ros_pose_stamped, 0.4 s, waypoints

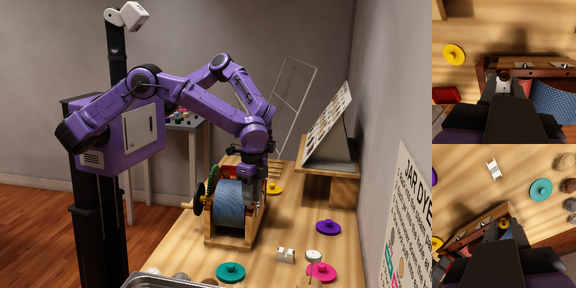R 593 -101 168, 1 1 -100, -19 -98 -1, 32. L 546 117 168, 0 0 -100, -1 -100 0, 32. Base. Camera 949 -1087 695, -41 85 -32, 90 43 0
right_pose: {position: {x: 0.5932, y: -0.1007, z: 0.1684}, orientation: {x: -0.995, y: 0.098, z: -0.003, w: 0.003}}
right_gripper: {position: 0.0322}
left_pose: {position: {x: 0.5464, y: 0.1175, z: 0.1680}, orientation: {x: -1.000, y: 0.005, z: -0.002, w: 0.002}}
left_gripper: {position: 0.0322}
base: {forward: 0.0000, left: 0.0000, turn_left: 0.000}

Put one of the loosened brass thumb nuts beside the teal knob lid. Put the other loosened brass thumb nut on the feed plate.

right_pose: {position: {x: 0.5931, y: -0.1002, z: 0.1518}, orientation: {x: -0.994, y: 0.111, z: -0.002, w: 0.003}}
left_pose: {position: {x: 0.5470, y: 0.1177, z: 0.1509}, orientation: {x: -1.000, y: 0.007, z: -0.002, w: 0.001}}
